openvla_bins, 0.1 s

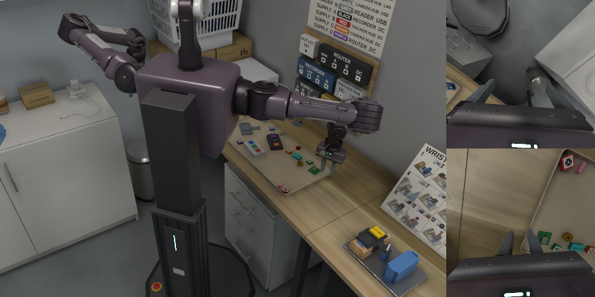R 430 92 1559, 1 79 62, -83 -34 44, 28. L -375 -243 1755, 1 79 62, -94 -20 27, 110. Base. Camera 1864, -1 -79 -62

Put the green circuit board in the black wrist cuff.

123 121 140 128 137 135 66 128 128 128 128 128 128 255 128 128 128
